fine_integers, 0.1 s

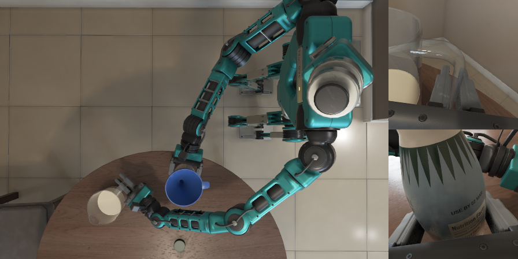R 433 329 119, 19 92 -35, 98 -20 0, 83. L 666 333 73, 75 -61 -25, -64 -77 -4, 14. Camera 394 164 1249, 0 -1 -100, -100 0 0
43299,32927,11857,-16384,-13403,-11390,8282,66577,33324,7343,20713,-7909,16268,1405

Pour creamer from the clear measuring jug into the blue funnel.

43287,32937,11876,-16379,-13409,-11403,7800,66577,33337,7356,20721,-7899,16272,35
